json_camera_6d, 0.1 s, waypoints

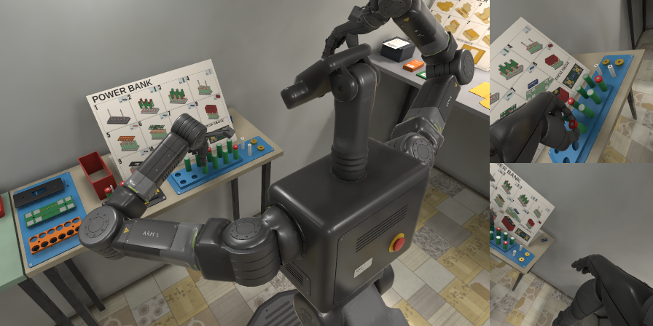R 271 -286 930, 2 74 67, -56 -55 62, 96, tips 15 -12 123, 21 106 124, 4 106 125, -13 107 122, -28 104 102. L -130 -9 1040, 2 74 67, 7 67 -74, 5, tips 15 -33 124, 16 -61 125, 6 -44 72, -10 -40 64, -21 -39 57. Base. Camera 761, -2 -74 -67
{"right": {"position": [0.271, -0.286, 0.930], "rotation": [-0.827, 0.388, -0.406, -0.561, -0.549, 0.619], "gripper": 0.096, "thumb": [0.015, -0.012, 0.123], "index": [0.021, 0.106, 0.124], "middle": [0.004, 0.106, 0.125], "ring": [-0.013, 0.107, 0.122], "little": [-0.028, 0.104, 0.102]}, "left": {"position": [-0.130, -0.009, 1.040], "rotation": [0.997, -0.065, 0.039, 0.072, 0.672, -0.737], "gripper": 0.005, "thumb": [0.015, -0.033, 0.124], "index": [0.016, -0.061, 0.125], "middle": [0.006, -0.044, 0.072], "ring": [-0.010, -0.040, 0.064], "little": [-0.021, -0.039, 0.057]}, "base": [0.000, 0.000, 0.000]}

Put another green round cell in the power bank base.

{"right": {"position": [0.271, -0.286, 0.930], "rotation": [-0.828, 0.389, -0.404, -0.561, -0.549, 0.619], "gripper": 0.096, "thumb": [0.015, -0.012, 0.123], "index": [0.021, 0.106, 0.124], "middle": [0.004, 0.106, 0.125], "ring": [-0.013, 0.107, 0.122], "little": [-0.028, 0.104, 0.102]}, "left": {"position": [-0.130, -0.024, 1.026], "rotation": [0.997, -0.069, 0.043, 0.078, 0.673, -0.735], "gripper": 0.000, "thumb": [0.016, -0.045, 0.120], "index": [0.018, -0.050, 0.121], "middle": [0.006, -0.044, 0.069], "ring": [-0.010, -0.040, 0.061], "little": [-0.021, -0.039, 0.056]}, "base": [0.000, 0.000, 0.000]}
